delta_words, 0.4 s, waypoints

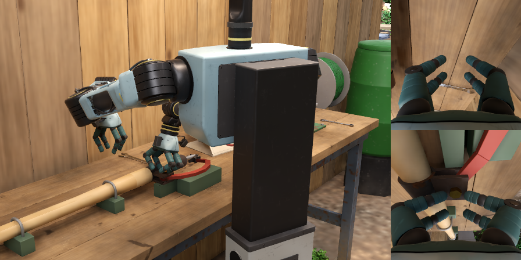R -113 606 1469, -22 94 -24, 73 0 -68, 24, tips 18 -20 109, 19 20 109, -19 20 109, -19 -20 109. L -297 572 1635, 2 100 1, -91 2 41, 34, tips 19 25 131, 19 -25 131, -19 -25 131, -19 25 131. Base. Camera 681, 0 30 96, 100 0 0

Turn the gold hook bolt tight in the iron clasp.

R right 20 near 6 tipnear 1 ccw 57 open 1t500500500i500500500m500500500r500500500 L right 0 tipaway 0 open 1t500500500i500499500m500500500r500500500 B500500500
